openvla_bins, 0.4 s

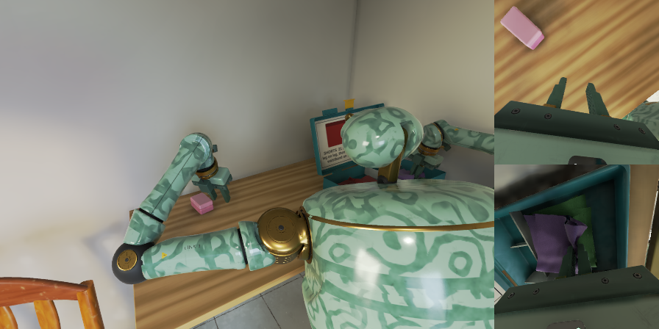R 703 48 1013, -2 81 58, 43 53 -73, 7. L -84 103 760, 22 70 68, 91 10 -39, 38. Base. Camera 544, -8 -91 -40

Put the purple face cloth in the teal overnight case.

129 132 127 124 129 127 14 128 128 128 128 128 128 89 128 128 128
